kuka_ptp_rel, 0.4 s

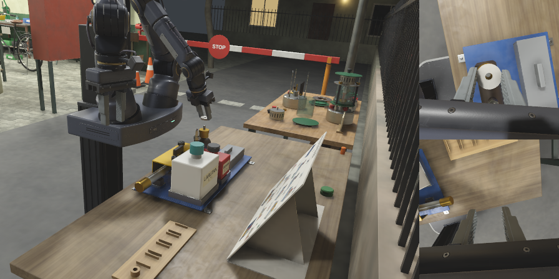R joints -3 18 -56 82 2 72 -41, 351 -539 337, 0 0 -100, -17 -99 0, 36. L joints -87 58 -57 124 12 42 100, 315 85 189, 11 39 -91, 96 -27 0, 35. Torso joints 580. Base. Camera 877 -1171 592, -37 86 -35, 91 41 7

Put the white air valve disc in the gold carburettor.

L: PTP_REL {A1 -0.15, A2 0.49, A3 0.14, A4 -0.12, A5 0.22, A6 0.23, A7 0.50}
L: GRIP(29.7)
